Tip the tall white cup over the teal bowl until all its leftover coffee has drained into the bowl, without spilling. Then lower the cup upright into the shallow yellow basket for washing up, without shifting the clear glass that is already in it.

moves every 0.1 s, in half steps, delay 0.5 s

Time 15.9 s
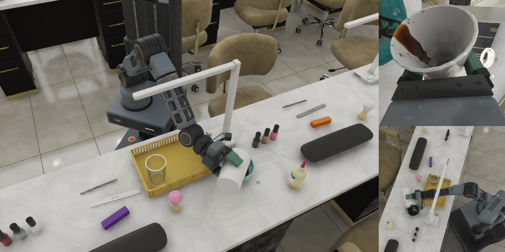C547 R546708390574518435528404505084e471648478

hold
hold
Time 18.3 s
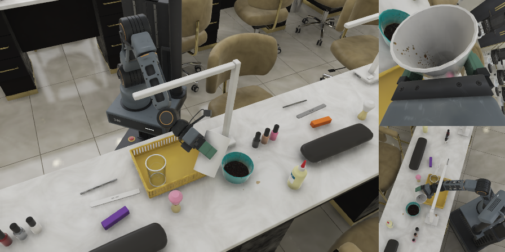C547 R526701403578537450496423436084e457637491

R458504547548502475500
R460512553546502474500
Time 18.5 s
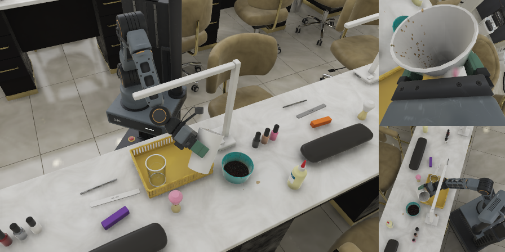C547 R521701407581539455489436424084e454635493

R464526554543502475500
R473552543531502483500
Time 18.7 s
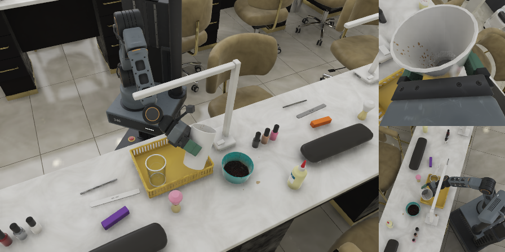C547 R516701411584539462483451415084e452634495

R485572526517502490500
R493570512509500495500
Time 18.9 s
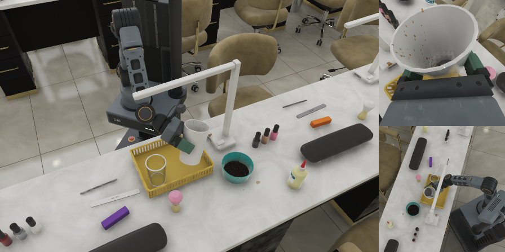C547 R511701416587537468479468407084e449633497

R496554505
R499534502
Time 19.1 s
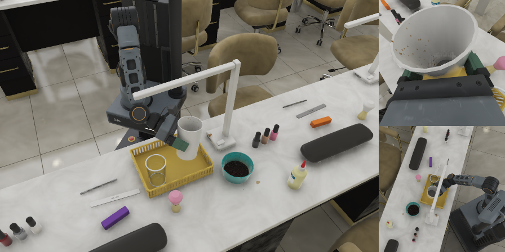C547 R507703422590534473476486404084e448633498

R500522500
hold
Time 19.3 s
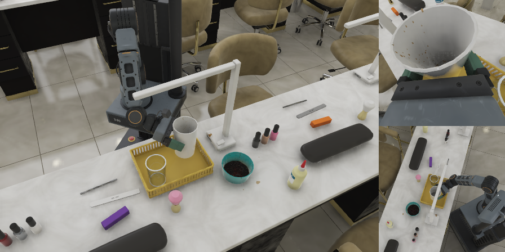C547 R504710426592532475475497403084e447633497

R500502500
hold
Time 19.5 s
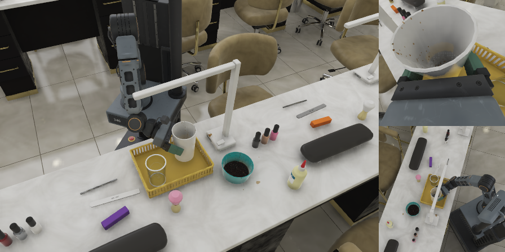C547 R504717427592531476475500403084e448635491

hold
hold
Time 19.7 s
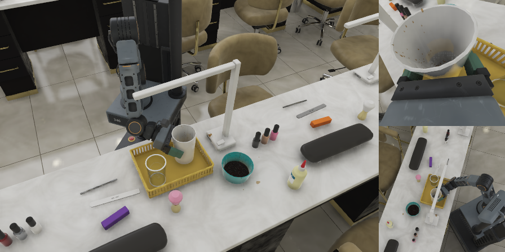C547 R504720427592531476475500403084e448637488

R498500499
R498502499
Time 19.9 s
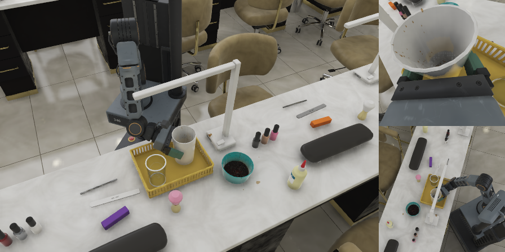C547 R504721427592531476475500403084e449637487

hold
R500504500
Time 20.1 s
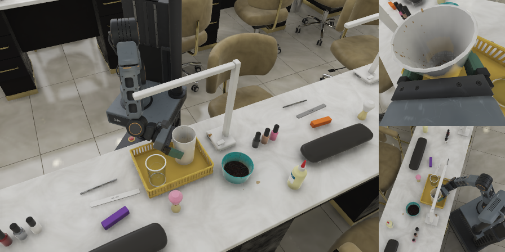C547 R504721427592531476475500403084e449637487

hold
hold
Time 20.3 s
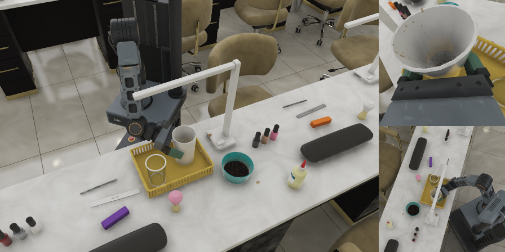C547 R504721427592531476475500403084e449637487

hold
R500504500500500500510
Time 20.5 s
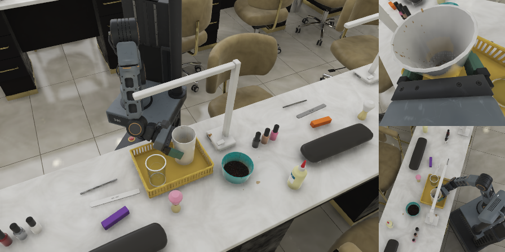C547 R504721427592531476475500403084e449637487

hold
hold
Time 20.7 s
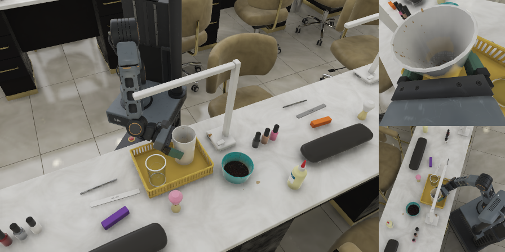C547 R504721427592531476475500403084e449637487

hold
hold
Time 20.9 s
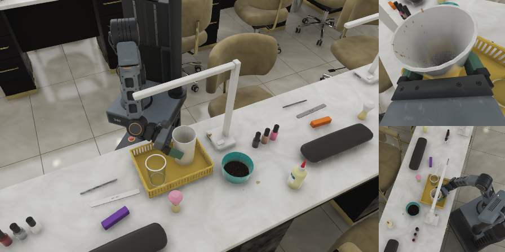C547 R504721427592531476475500403084e449637487

hold
R495496502
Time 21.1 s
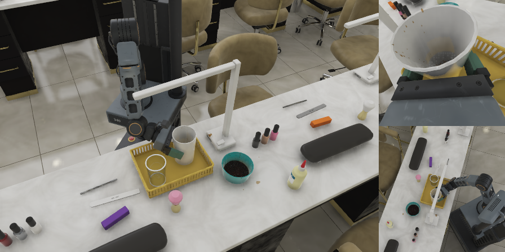C547 R504721427592531476475500403084e449637487

R485492504
R471482507
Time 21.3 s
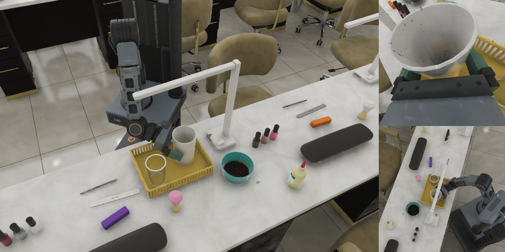C547 R504722427592531476475500403094e449637486

R454470511
R439456515
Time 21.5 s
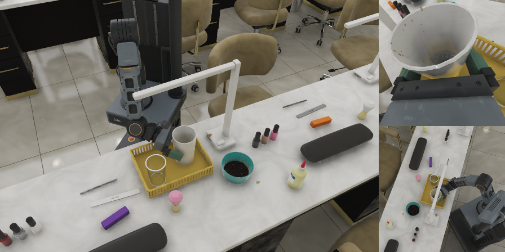C547 R504722427592531476475500403094e449637486

R427448519
R427448519
